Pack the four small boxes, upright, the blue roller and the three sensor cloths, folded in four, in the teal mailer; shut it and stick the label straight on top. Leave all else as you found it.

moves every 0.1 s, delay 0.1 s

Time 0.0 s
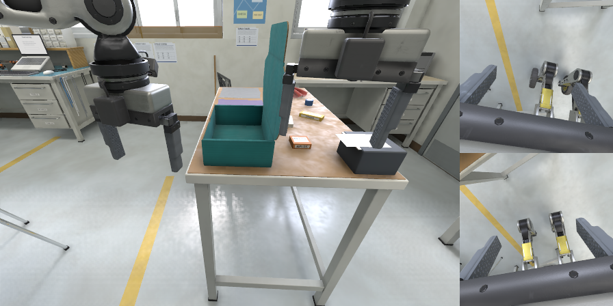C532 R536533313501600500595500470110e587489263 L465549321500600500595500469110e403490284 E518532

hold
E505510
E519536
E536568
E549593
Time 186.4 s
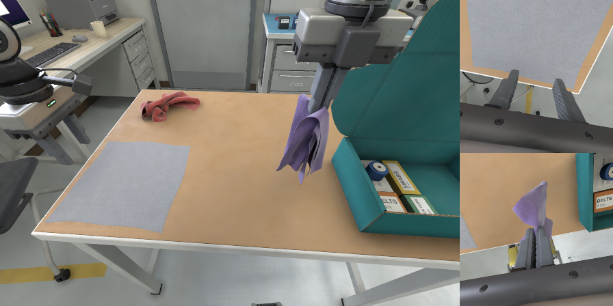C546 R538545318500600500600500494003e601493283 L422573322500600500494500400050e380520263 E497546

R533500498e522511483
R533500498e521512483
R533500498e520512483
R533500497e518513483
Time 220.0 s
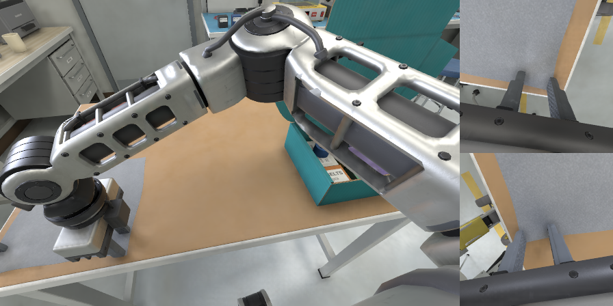C546 R449598285500600500485500599033e513522312 L395598276500600500515500401033e373530209 E483546

R500503500499500500490 L500503500500500499490
L500503499500500500500
R501503500500500499503 L500503499499500500503
hold
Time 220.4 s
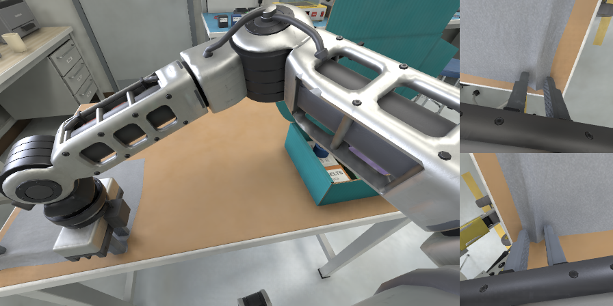C546 R449598286500600500485500599023e513522312 L395598276500600500515500401023e373530209 E483546

hold
R501503500499500500490 L500503499500500500490
R501503500499500500490 L500503499500500500490
R500503499499500500503
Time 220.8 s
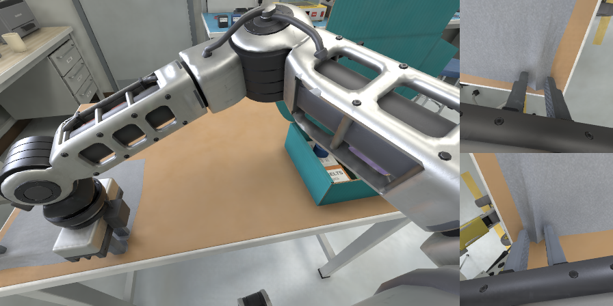C546 R449598286500600500485500599016e513522312 L395598276500600500515500401016e373530209 E483546

L499503499499500500503
R501503500500500499491 L499503500499500500494
R501503500500500499491 L500503500500500499491
L500503499
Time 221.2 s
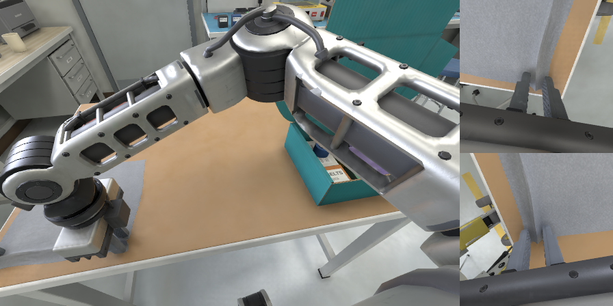C546 R449598285500600500485500599011e513522312 L395598276500600500515500401010e373530209 E483546

hold
hold
R500503500499500500495 L500503499499500500495
R500503500499500500495 L500503499499500500495
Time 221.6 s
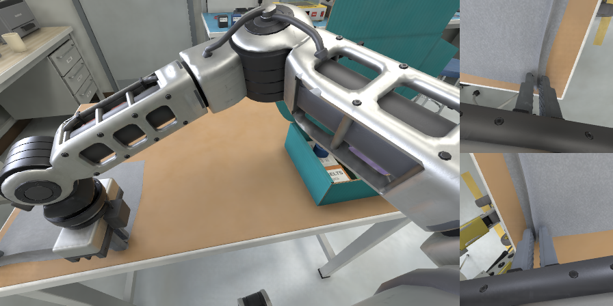C546 R449598285500600500485500599010e513522312 L395598276500600500515500401009e374530209 E483546

hold
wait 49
R500500500 L500499500500499500500
R499496501 L500495501
R499490503500499500500e500492499 L500489502500499500500
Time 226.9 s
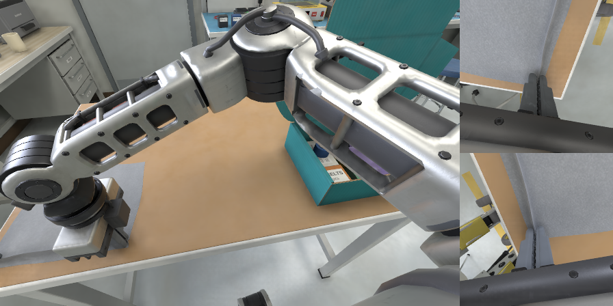C546 R449598285500600499484501599002e513522312 L395598276500600500516500401002e374530209 E483546

R499485504500498500500 L501485503500498500500
R499482504500498500500 L502483504
R499481505 L502480505500499500500
R501476508500499500500 L504475508
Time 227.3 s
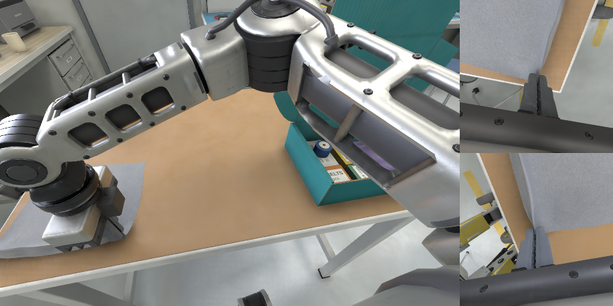C546 R449592287500600500482501598002e514518312 L395592278500600500518500402002e374529209 E483546

R504472511 L506472510
R505471512 L506471512
R504471512e509484501 L506471512e501488513
R504470512e509483500 L506471511
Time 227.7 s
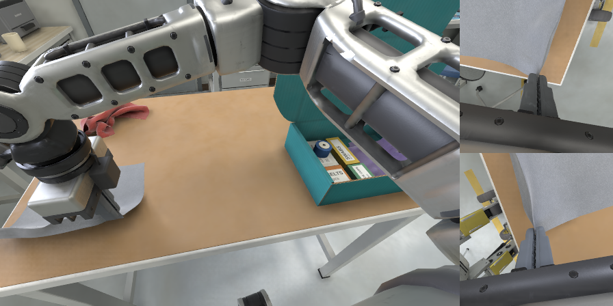C546 R450578292500600500481501598002e518513313 L398578282500600500518500402002e373526214 E483546

R505470511 L507470511
R510472509 L512472509
R515474506 L516474506
R519475504 L519475504
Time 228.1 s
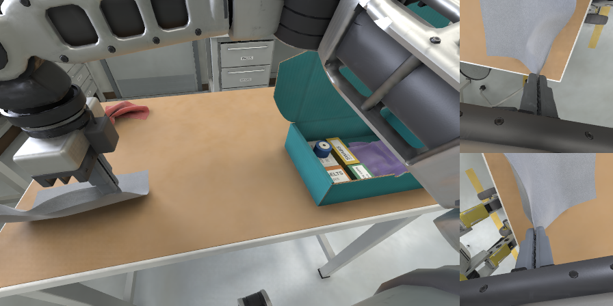C546 R454566296500600500482500598002e523507313 L402566287500600500518500402002e374521220 E483546

R520475503 L520474504
R520474503e520486501 L520475503
R519474504e519485499 L520475503
R519475504 L520474504
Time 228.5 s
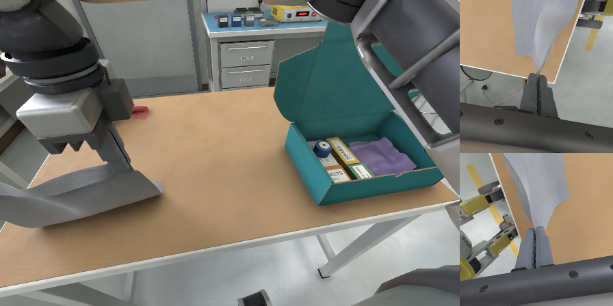C546 R463554298500600500482500598002e532501314 L411554288500600500518500402002e375516226 E483546

R521476503 L520475504e507482514
R525483501 L525483501e507483512
R529489498 L529490498
R531493498 L531493498
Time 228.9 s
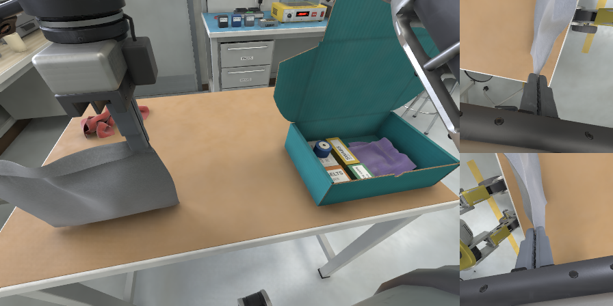C546 R473545299500600500482500598002e541496315 L421545289500600500518500402002e378509233 E483546

R532493498 L532493498
R532493497 L532494497
R532493497 L532493497
R531493497e530498497 L532493497
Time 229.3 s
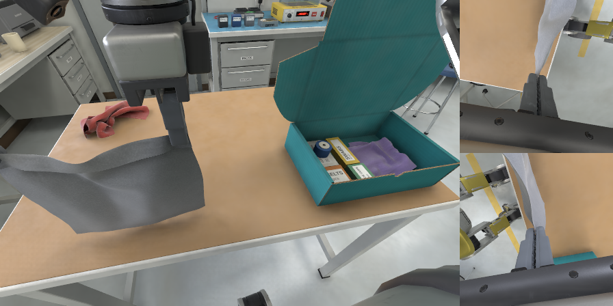C546 R487542298500600500482500598002e555496316 L435542288500600500518500402002e382504240 E483546

R531494497e529498495 L531494497
R527497496 L527497496
R523500495 L523500495e510489508
R521501494 L521502494
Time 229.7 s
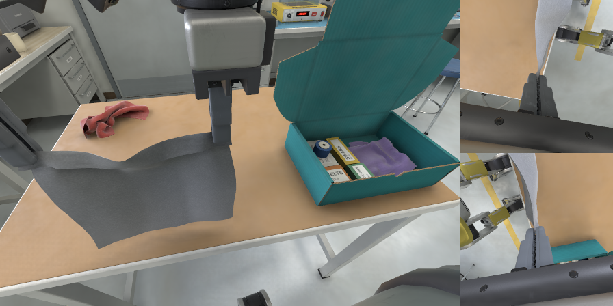C546 R500540296500600500482500598002e568496314 L448540286500600500518500402002e388498247 E483546

R521501494 L521501494
R521502494 L521501494
R520502494 L520502495
R516501495 L516502496
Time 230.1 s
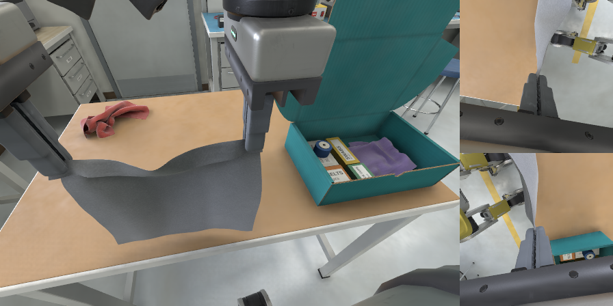C546 R508540294500600500482500598002e577498313 L456540284500600500518500402002e393494251 E483546

R511501497 L511501496
R505501498 L506500498
hold
R500500500
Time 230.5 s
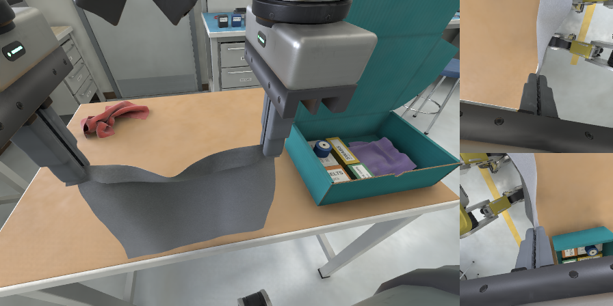C546 R513541292500600500482500598002e581499311 L462541283500600500518500402002e396492254 E483546

hold
hold
hold
hold
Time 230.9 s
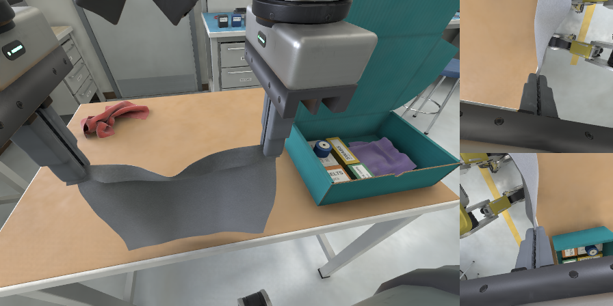C546 R513541292500600500482500598002e581499311 L462541283500600500518500402002e396492254 E483546

hold
hold
hold
hold
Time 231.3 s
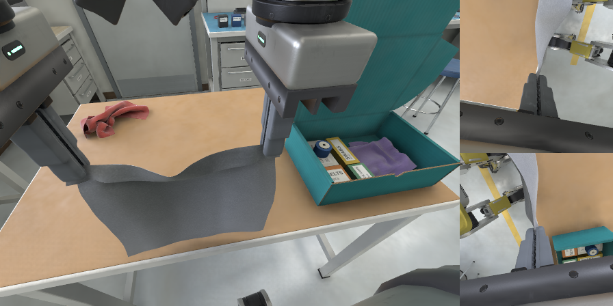C546 R513541292500600500482500598002e582499311 L462541283500600500518500402002e396492254 E483546

hold
hold
hold
hold
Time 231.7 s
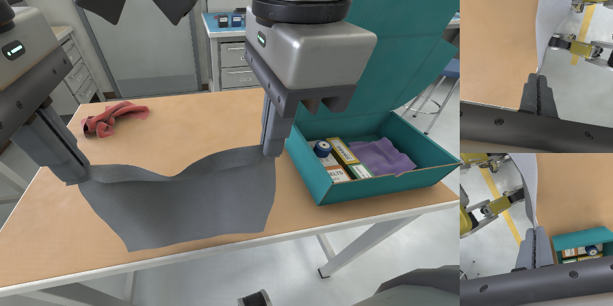C546 R513541292500600500482500598002e581499311 L462541283500600500518500402002e396492254 E483546

hold
hold
hold
hold
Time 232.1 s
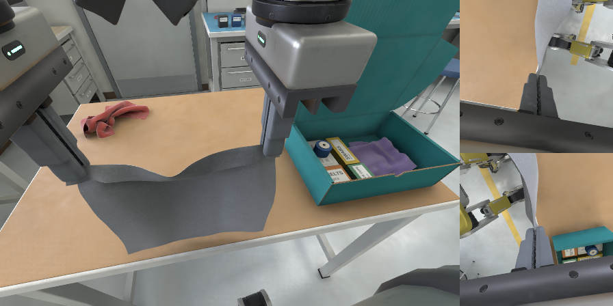C546 R513541292500600500482500598002e581499311 L462541283500600500518500402002e396492254 E483546

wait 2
R500502503 L499502502
R500504506 L498505505
R500507510 L497507510
R500508514 L496508513
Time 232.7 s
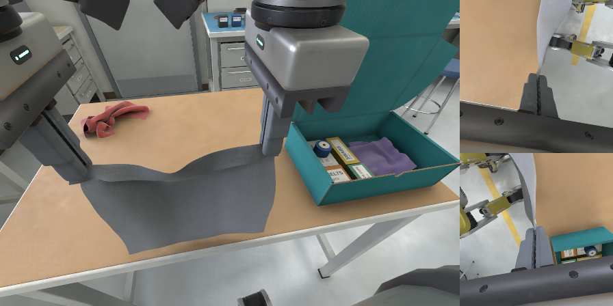C546 R513542293500600500482500598002e582500312 L461542284500600500518500402002e396493254 E483546

R499508516 L495508515
R498508517e501504502 L496508516e501503504
R497507517 L496507517
R497507517 L496507517
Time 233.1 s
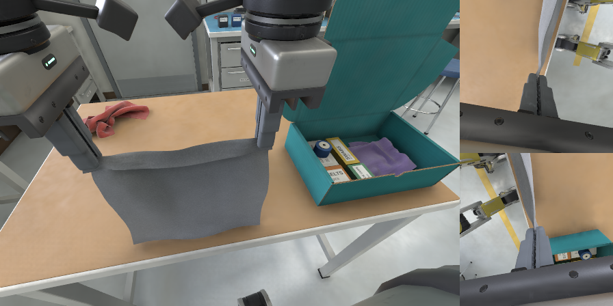C546 R513546301501600500482501598002e583503313 L459546291500600500518500402002e396496257 E483546

R497508517 L496508518
R498508517 L496508518
R497508517 L497508517
R497509518 L497509517
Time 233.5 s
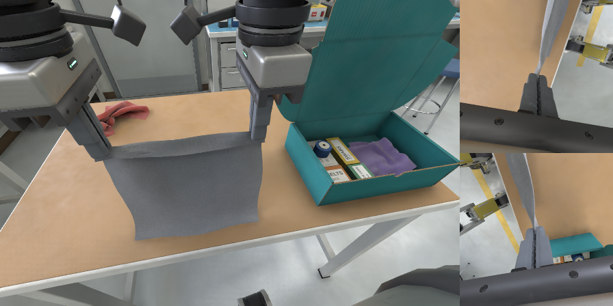C546 R512549308500600500482501598002e582506314 L457549298500600499518499402002e396498260 E483546

R497511518 L497511517
R497512517 L497512517
R496511516 L497511517
R496511517 L496511517e504504506
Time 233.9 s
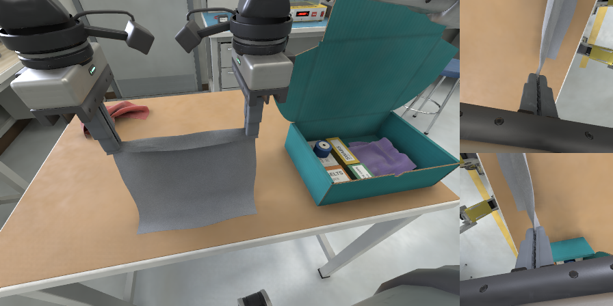C546 R510554316501600500482501598002e581509316 L456554306500600500518500402002e398501263 E483546

R497512517 L497512516e504503506
R498512516 L497512516
R497512515 L497512515
R497513513 L497512514
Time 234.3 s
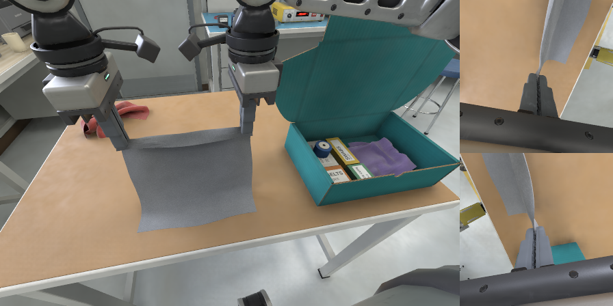C546 R509559324501600500482501598002e580512317 L454559314500600500518500402002e399504266 E483546

R497513513 L497513514
R498513514e496504502 L498513514
R498512514e496504502 L498512514
R497511513e496504502 L498511513
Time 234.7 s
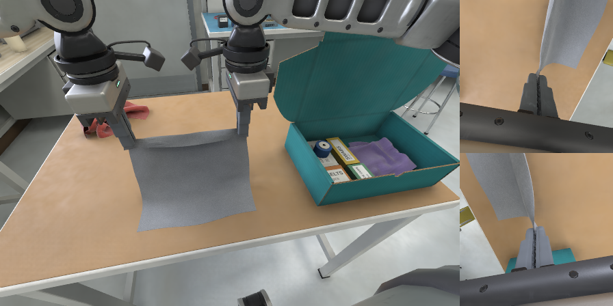C546 R508565330501600500482501598002e578515318 L453565320500600500518500402002e401507270 E483546

R498510511 L498510510
R499507508 L498507507
R499503504 L499503504
hold
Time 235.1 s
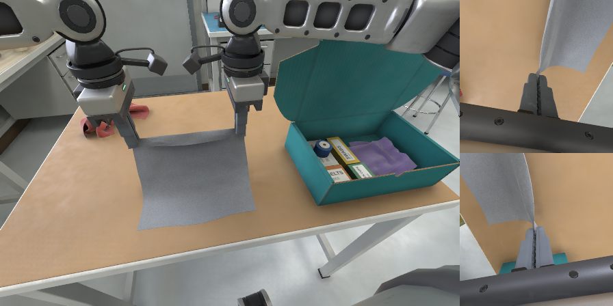C546 R507568334501600500482501598002e577516319 L453568324500600500518500402002e403509272 E483546

R500500500
L500500500
hold
R500501500 L500501500
R501504498 L500504498
R501507496 L501508496
R501512495 L501512495
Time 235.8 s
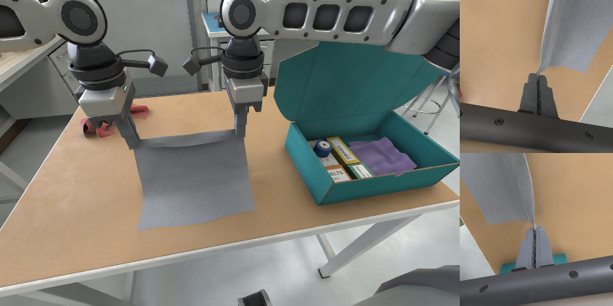C546 R507569334500600500482500598002e577517319 L453569324500600500518500402002e402510272 E483546

R502516493 L501515493
R502516491 L501516491499500500500e496503498
R502514489 L502515490
R502512487 L502512488
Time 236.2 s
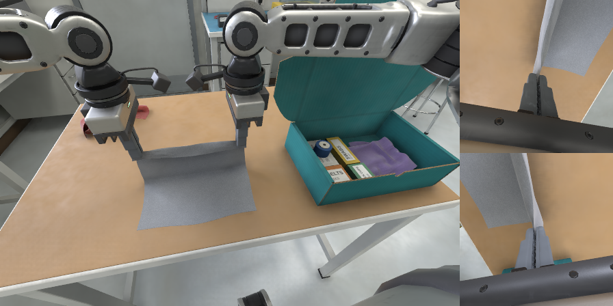C546 R507575331500600500482500598002e578519319 L453574321500600500518500402002e401512272 E483546

R503510485 L502510486
R503509484 L503509485
R503509484 L503509485
R503509484 L502509485
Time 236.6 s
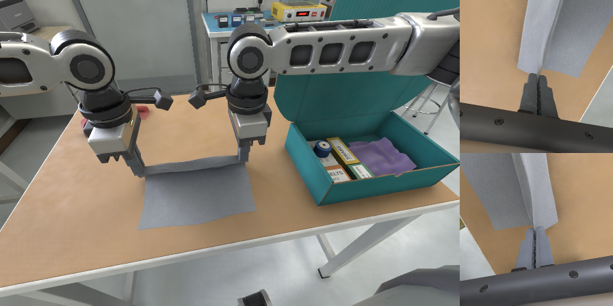C546 R509580324500600500482500598002e580522319 L454580315500600499518499402002e399514270 E483546

R503509484 L503509485
R503509485 L503508486
R503508486 L502508487
R503508487e501500499 L502508487e497499497
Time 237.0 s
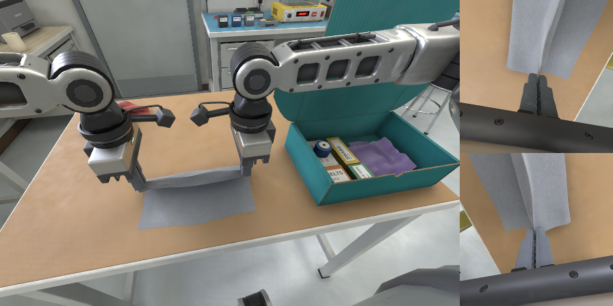C546 R510585317500600500482500598002e582524319 L455584308500600499518499402002e397515269 E483546

R502508487 L503508487
R502507487 L503507488
R503508487 L502508488
R502509490 L501509490
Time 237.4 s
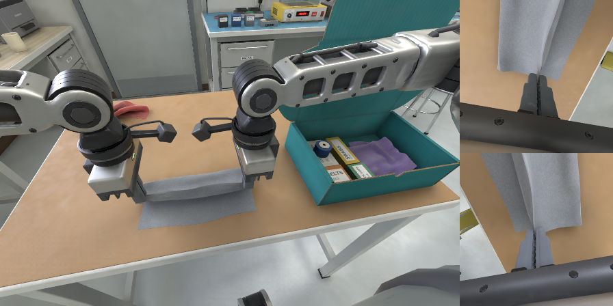C546 R511587312500600500482500598002e582524318 L456587303500600499518499402002e396515268 E483546

R501509493 L501509493
R500509497 L501509498
R500510500 L500510500
R500510501 L500510502
